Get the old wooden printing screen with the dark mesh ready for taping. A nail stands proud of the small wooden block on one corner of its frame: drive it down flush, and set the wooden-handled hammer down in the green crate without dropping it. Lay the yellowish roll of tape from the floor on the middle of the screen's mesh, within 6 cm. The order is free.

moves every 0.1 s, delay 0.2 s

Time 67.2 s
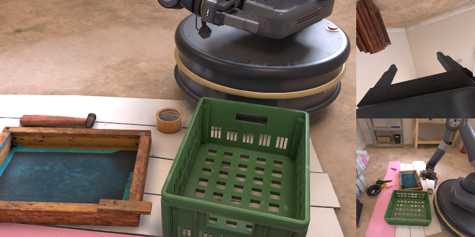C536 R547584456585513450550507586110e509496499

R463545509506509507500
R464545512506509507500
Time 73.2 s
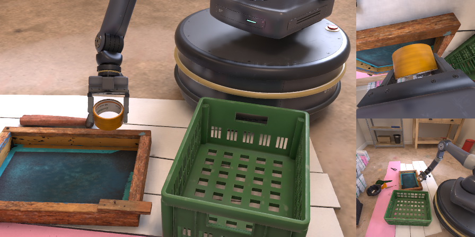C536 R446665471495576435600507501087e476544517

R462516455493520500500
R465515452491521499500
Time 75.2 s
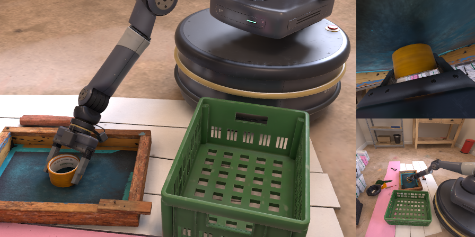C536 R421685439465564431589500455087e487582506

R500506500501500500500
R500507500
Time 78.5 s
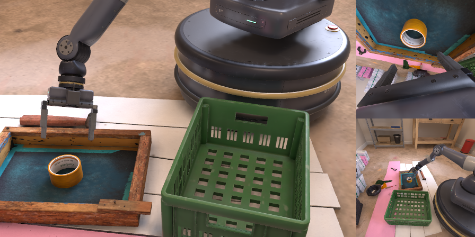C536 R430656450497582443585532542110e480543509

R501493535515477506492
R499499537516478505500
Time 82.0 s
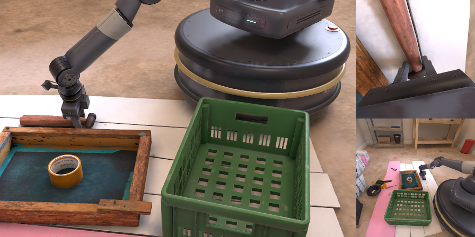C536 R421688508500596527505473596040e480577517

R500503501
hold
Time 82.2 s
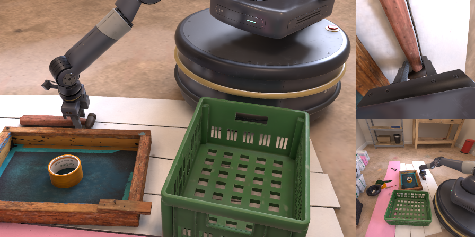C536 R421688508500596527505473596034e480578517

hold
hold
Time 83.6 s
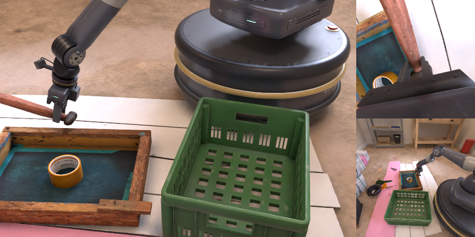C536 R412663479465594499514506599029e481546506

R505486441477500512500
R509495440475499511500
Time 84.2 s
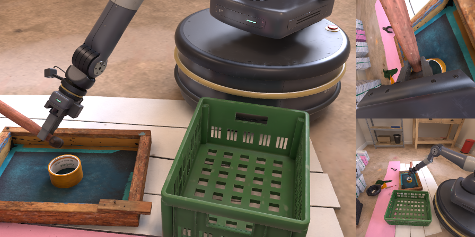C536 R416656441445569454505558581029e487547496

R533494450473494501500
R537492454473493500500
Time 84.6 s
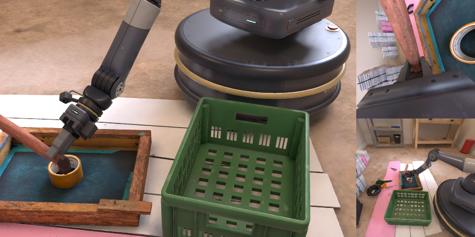C536 R429653419448543426499586551029e492556490

R544489471475491495500
R542489477477491495500
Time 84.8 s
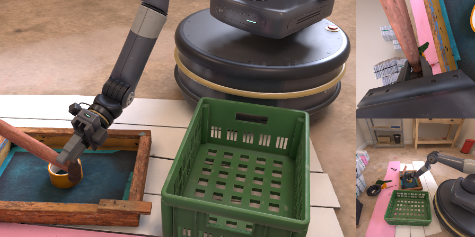C536 R439650412453529416499594533029e495560488

R534490484482492496500
R524494491488494497500
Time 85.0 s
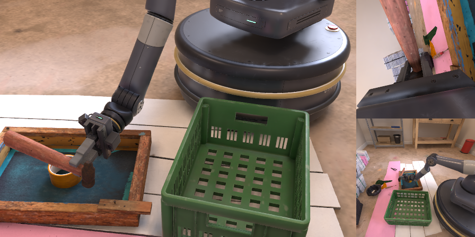C536 R448647406460515410501599516029e498564486

R513497495493497498500
hold
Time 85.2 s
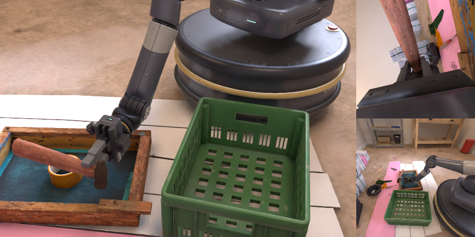C536 R453645404465507407503600507029e499566485

hold
hold
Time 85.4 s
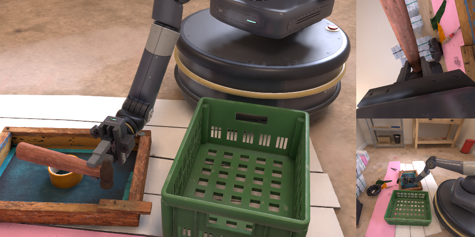C536 R454645404465505406504600504029e500567485

R499501500
hold
R499501500500500501500
R499501500
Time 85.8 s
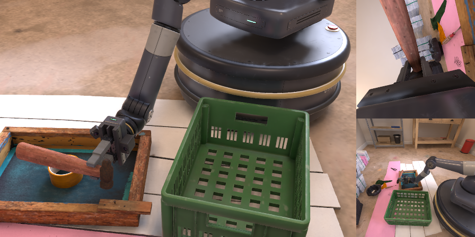C536 R454645404465505406504600504029e499567485

R499501500
hold
hold
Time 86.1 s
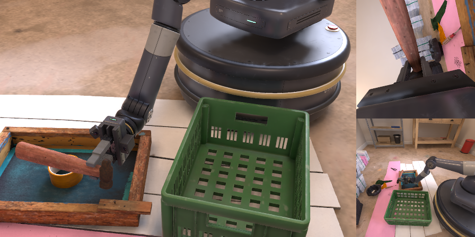C536 R454645404465505406503600504029e499567485

R497487496496500501500
R496488496497500501500
R503555512518500494500
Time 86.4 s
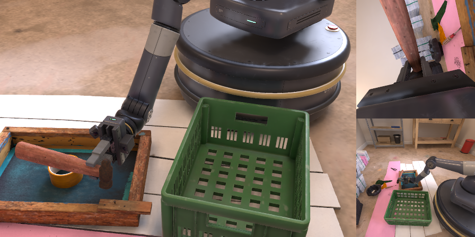C536 R454645404465505406503600504029e499567485

R511612528534500488500
R504530509508500497500
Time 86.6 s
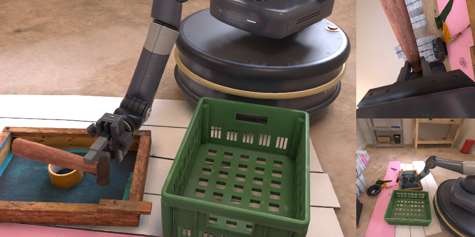C536 R453643403465505406503600504029e499568485

R492423481477500509500
R497480492496500503500
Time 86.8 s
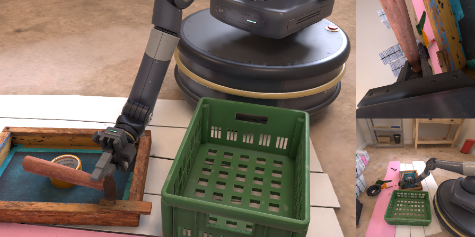C536 R455666409466528410512596525031e499573487

R509582519524500492500
R503524506504500498500
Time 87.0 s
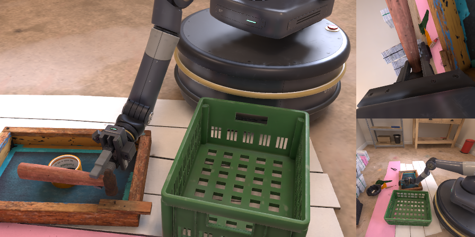C536 R453647404465509407504600508029e499568485

R491422480476500509500
R496475491495500503500
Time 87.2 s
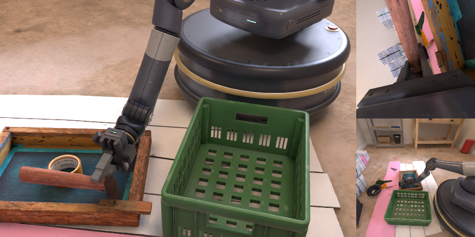C536 R455667409466527410512596525031e500574487

R509580519524500492500
R504534509508500497500
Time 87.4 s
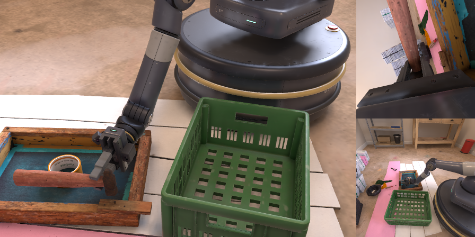C536 R453647403465509407504600508028e499569485

R491423480476500509500
R496466489492500504500
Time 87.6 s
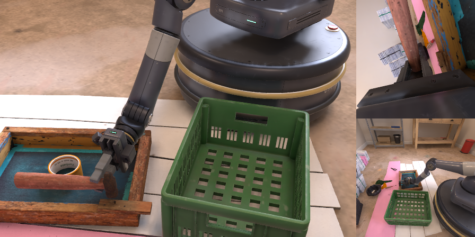C536 R455667408466528410512596525031e500575487

R509578519524500492500
R505543511511500496500
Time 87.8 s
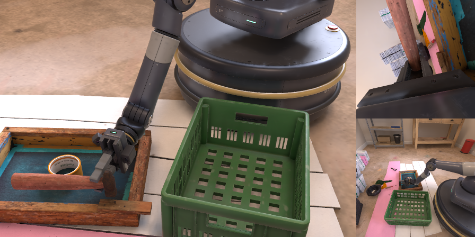C536 R453648403465508407504600507028e499569485

R491421480475500509500
R490400474471500511500
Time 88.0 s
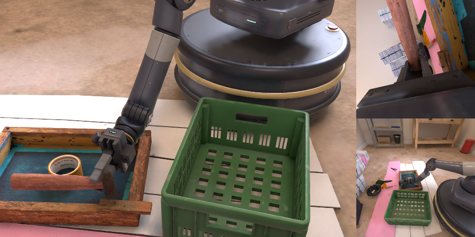C536 R454667408466528410511596526030e500575487

R495450488485500506500
R499491498
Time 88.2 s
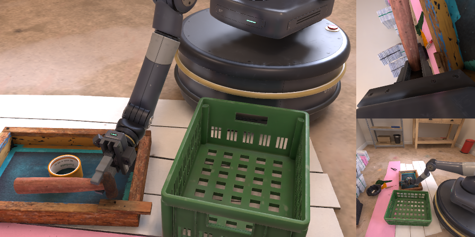C536 R453645402465505406503600504028e499567485

hold
hold
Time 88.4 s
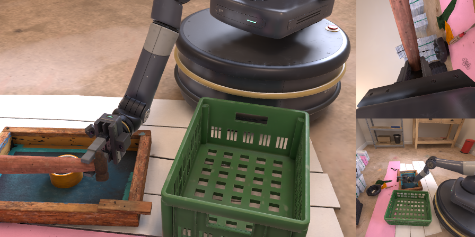C536 R452640401465498406501600498028e500567485

hold
hold
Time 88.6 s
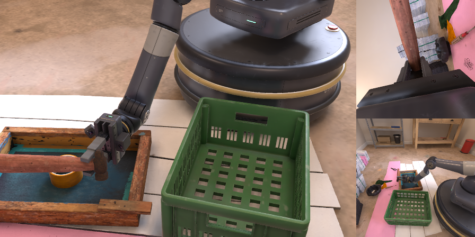C536 R452640401465498406501600498028e500567485

hold
hold
R500500499
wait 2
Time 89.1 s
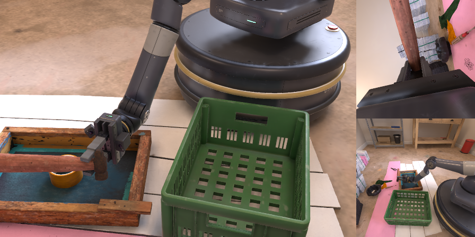C536 R452639401465498406501600498028e500567485

hold
R512501491502489507500
R522512487507480512500
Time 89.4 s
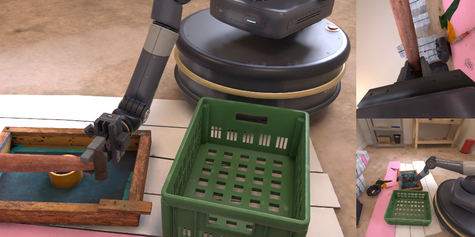C536 R452639401465498406501600498028e500567485

R513564507523484505500
R499618531539493497500
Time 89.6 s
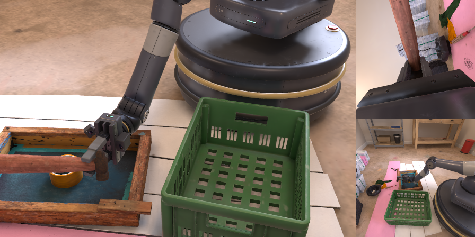C536 R455639398475498403494600500028e499569486

R496570522523499497500
R502456488486501502500
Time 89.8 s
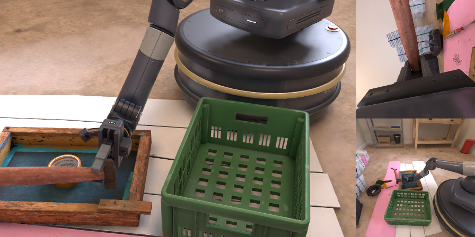C536 R457657401485518403492598520028e498578490

R507420475475500505500
R499495497500500502500
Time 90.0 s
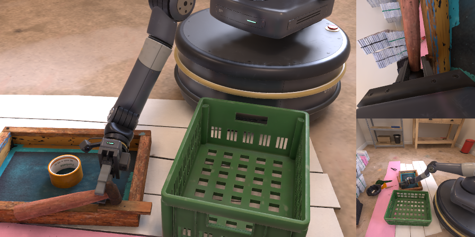C536 R457665404486527405494596528028e498576489

R495593527530500496500
R496557518517501498500
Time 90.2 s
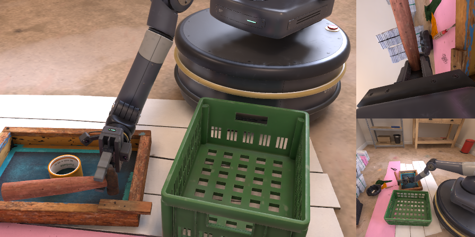C536 R458648399485509402490599511028e498573488

R503447484482501503500
R507419474474500505500
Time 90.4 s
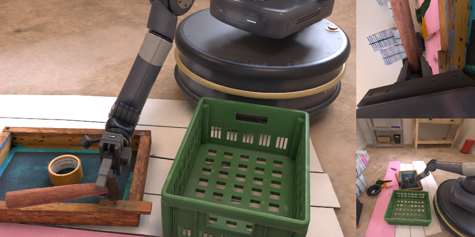C536 R456667404486530406494595531032e498580491

R498496497500500502500
R494594527530500496500
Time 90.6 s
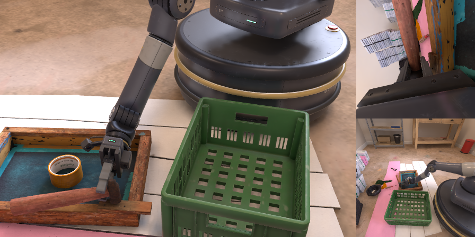C536 R458653400485513402492599514028e498572488

R497555518517500497500
R503446484483500503500
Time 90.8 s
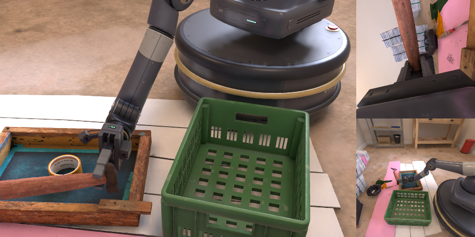C536 R457660402485522404492597523028e498580491

R507419475473501505500
R499495497499501502500
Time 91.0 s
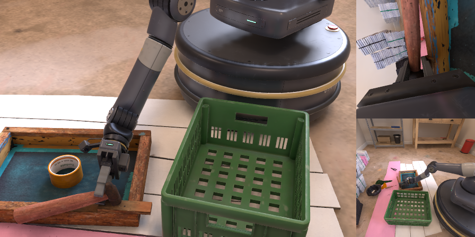C536 R457665404486527405494596528028e498577489

R494593527530500496500
R496554517517500497500
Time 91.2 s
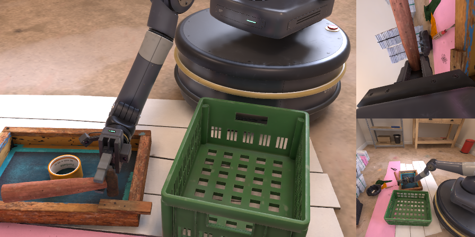C536 R458648398484509402490599511028e498574488

R503446484482500503500
R507418475473500506500
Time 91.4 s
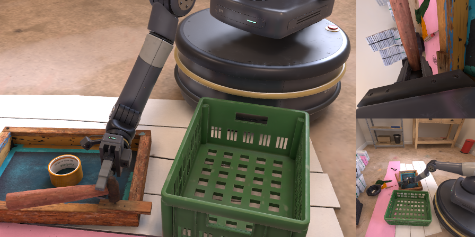C536 R456668404486531406494595532031e498580491

R499495497499500501500
R494591526529500496500
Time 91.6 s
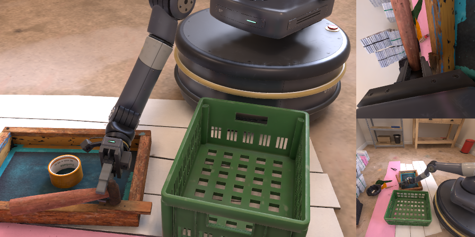C536 R458653399485513402491598515028e498573488

R496563520520500497500
R502457488486501502500
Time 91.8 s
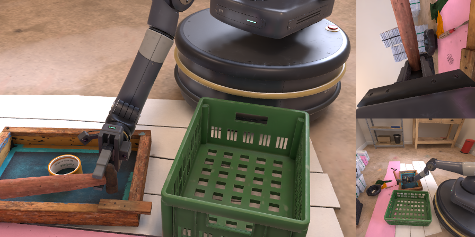C536 R457660401485521403492597523028e498580490

R509404470468501506500
R503419475475501506500
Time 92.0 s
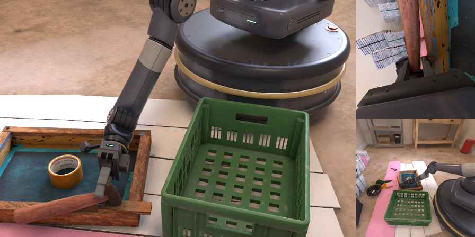C536 R457666404486528405495595529029e498578490

R501467491490500502500
hold
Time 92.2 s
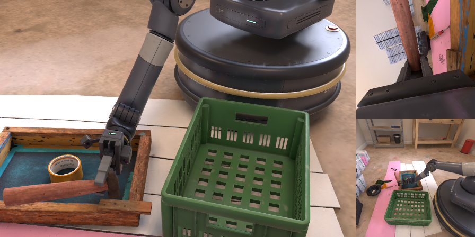C536 R458644397484503401490599505028e499571486

hold
R500499499499500501500
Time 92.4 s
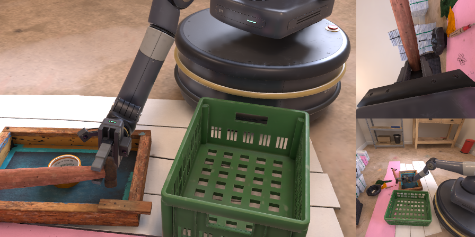C536 R458641396484500401489599502028e499571486

hold
hold
